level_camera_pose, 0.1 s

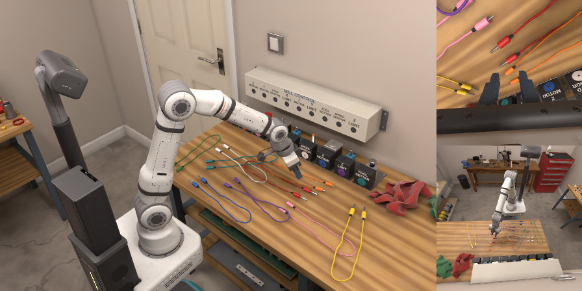R 199 993 1161, 36 93 9, -23 0 97, 30. Base. Camera 1110, -5 59 81, 100 9 0
R550748540536593509477500597030 B500500500

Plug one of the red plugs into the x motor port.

R550752540537593499504500600030
